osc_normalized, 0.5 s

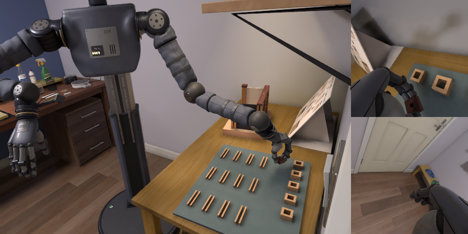R 484 -207 252, 0 0 -100, 100 0 0, 96, tips 15 -12 123, 21 106 124, 4 106 125, -13 107 122, -28 104 102. L 403 648 64, -1 3 -100, 29 -96 -3, 24, tips 15 -24 125, 24 -63 126, 6 -63 126, -10 -40 62, -21 -39 56. Base. Camera 1176 178 664, -90 7 -42, 12 99 -9

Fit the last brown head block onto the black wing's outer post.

[0.000, 0.000, 0.000, 0.000, 0.000, 0.000, -1.00, 0.000, 0.000, 0.000, 0.000, 0.000, 0.000, 0.000, 0.000, 0.000, 0.000, 0.000, 0.000, 0.000, 0.000, 0.000, -0.521, -0.102, 0.401, 0.001, -0.003, -0.379, 0.80, 0.000, 0.000, 0.000, 0.000, 0.000, 0.000, 0.000, 0.000, 0.000, 0.001, 0.000, -0.016, -0.001, -0.006, -0.024, 0.000, 0.000, 0.000]
